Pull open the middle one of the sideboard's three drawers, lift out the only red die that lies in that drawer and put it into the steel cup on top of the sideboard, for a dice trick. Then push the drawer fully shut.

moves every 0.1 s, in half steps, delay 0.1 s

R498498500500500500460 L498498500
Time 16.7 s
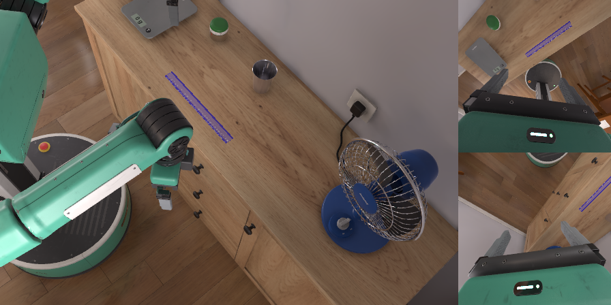C564 R486718339500600500509500600110e410679288 L483722458499600500492500400110e424682529

R496512504500496498460
R494534510502490496468
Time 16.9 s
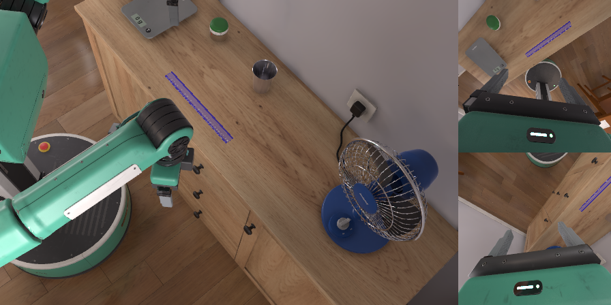C564 R486719340500600500507500600076e410679287 L483722458499600500492500400110e424682528

R494560516502484492500
R492584520504478490500e504528474
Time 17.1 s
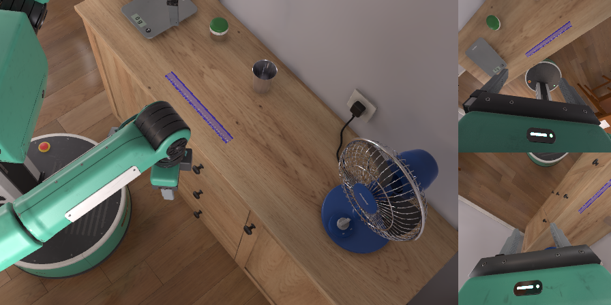C564 R485727342504600501500499600066e410682285 L483722458499600500492500400110e424682528

R490598524504474490500e506532472
R490604526504472488500e512538472
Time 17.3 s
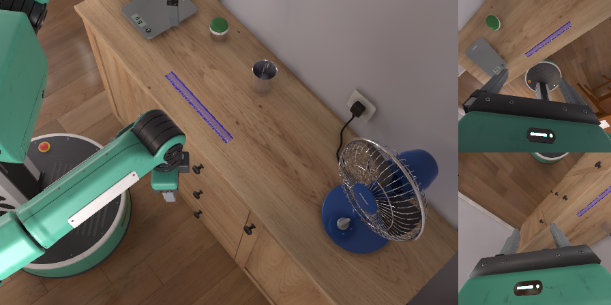C564 R484736344507600503492498600066e410685282 L483722457499600500492500400110e424682529

R492604528504472486500e514540474
R490604528506472488500e516540478
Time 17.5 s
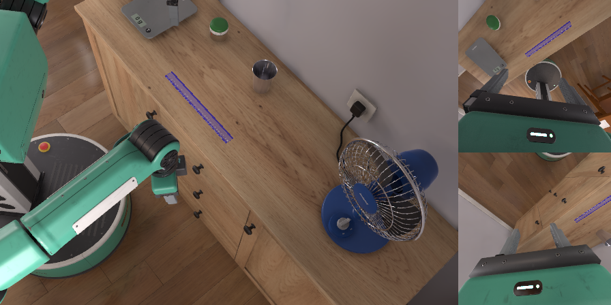C564 R484748347511599505481497598066e411689279 L483722457499600500492500400110e424682529

R490604530506472488500e520540482
R490604528504472488500e522542484
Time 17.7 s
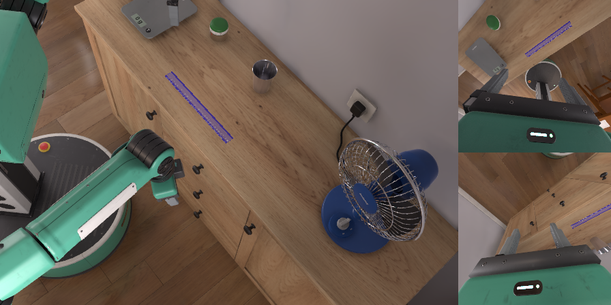C564 R483759350515599508471496596066e413693277 L483722457499600500492500400110e424682529

R490604528504472488500e528548486
R492602528504472488500e534566482
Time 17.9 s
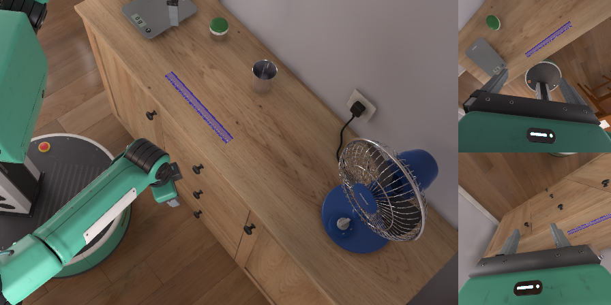C564 R482774354519597512458497591066e416698275 L483722458499600500492500400110e424682529

R492602528504472486500
R494604528504472486500
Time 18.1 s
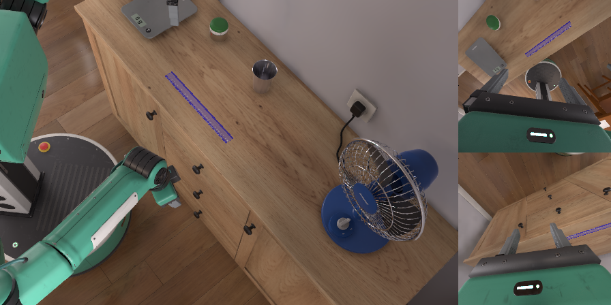C564 R482782356522597515451498587066e420706273 L483722457499600500492500400110e424682529

R494602530506472488500
R496604530506474488500e536552506
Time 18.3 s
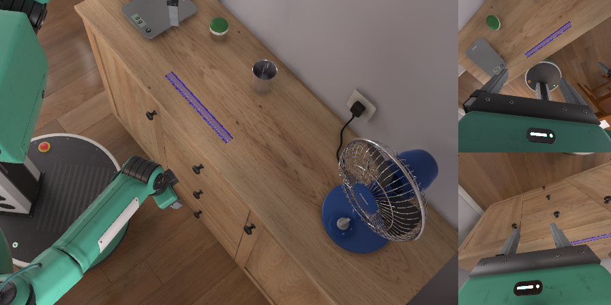C564 R482794359524595519442499581066e423712273 L483722457499600500492500400110e424682529

R496604528510482490500e536552510
R498602530518494494500
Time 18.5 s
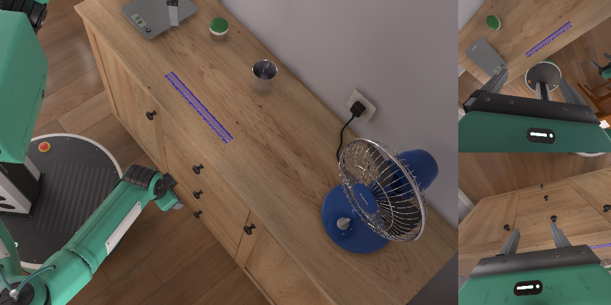C564 R482806363526594524436499577066e427717274 L483722458499600500492500400110e424682528

R500602530522502498500
R502604528524506498500
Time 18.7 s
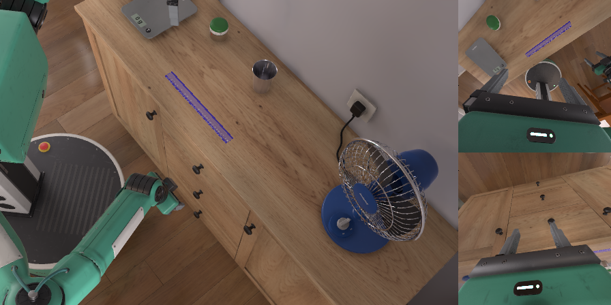C564 R482817366527591531436493576066e430725274 L483722458499600500492500400110e424682529

R502604528524506498500e524584504
R504602528524506498500
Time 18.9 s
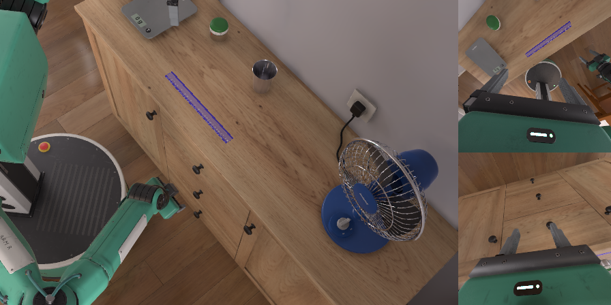C564 R482829369528588539437486577066e433734274 L483722457499600500492500400110e424682529

R506602530524506498500
R508602530524506498500
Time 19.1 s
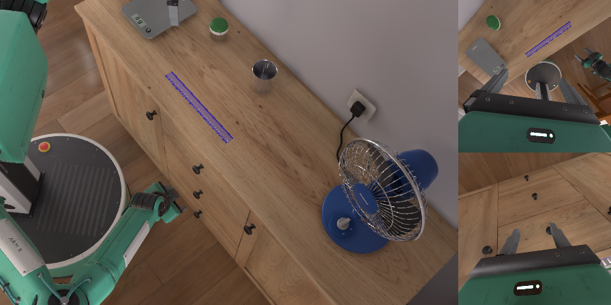C564 R483843374530583547439478576066e435745275 L483722458499600500492500400110e424682529

R508602530522504498500
R508602528522504498500
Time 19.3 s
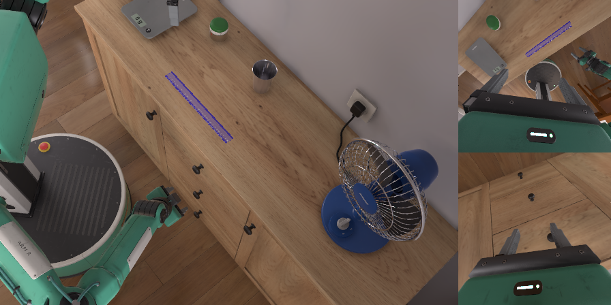C564 R484854377530579554439472575066e435757276 L483722457499600500492500400110e424682529

R510602528524506498500
R510600528524506496500
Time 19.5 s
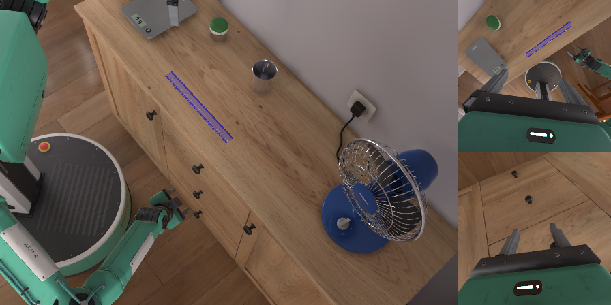C564 R485863379531575559440468573066e434768278 L483722458499600500492500400110e424682529

R510600528522506496500
R510602526522506498500
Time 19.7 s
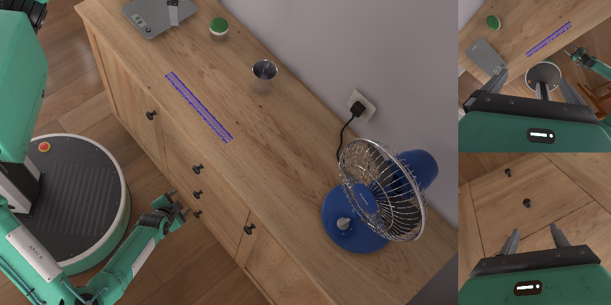C564 R485874382533569564441462571066e432780281 L483722457499600500492500400110e424682529

R512598526522506498500
R512592524522508498500
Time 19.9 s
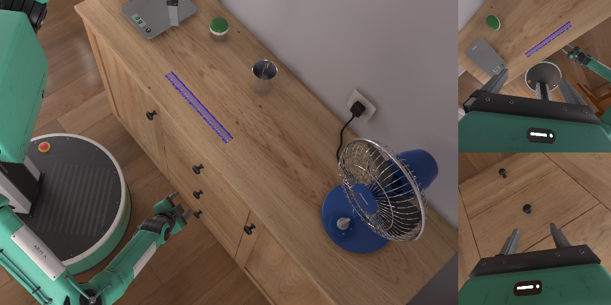C564 R486885386534563569442457569066e431790286 L483722458499600500492500400110e424682529

R510576518518506498500
R508554512512504498500
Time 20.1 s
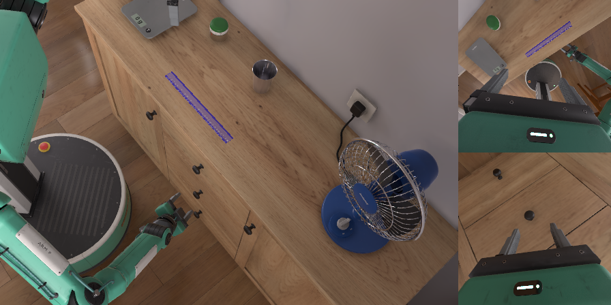C564 R487895388536557574443451566066e431797292 L483722458499600500492500400110e424682529

R506528506506504498500
R502510502502502500500
